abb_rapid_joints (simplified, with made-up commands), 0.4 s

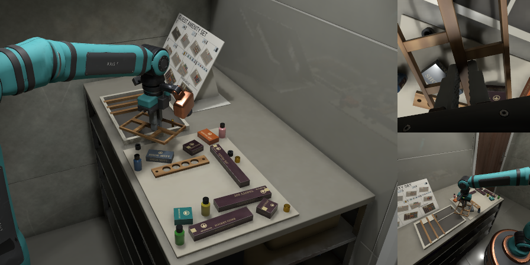R joints -38 -1 108 0 72 88, 514 355 86, 1 0 -100, 76 65 0, 13. Camera 311 -718 744, 26 81 -53, 95 -30 1
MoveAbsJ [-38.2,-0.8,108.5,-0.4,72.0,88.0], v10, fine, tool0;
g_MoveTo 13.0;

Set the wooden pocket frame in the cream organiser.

MoveAbsJ [-48.7,5.0,103.9,0.0,70.8,126.7], v300, fine, tool0;
g_MoveTo 0.0;
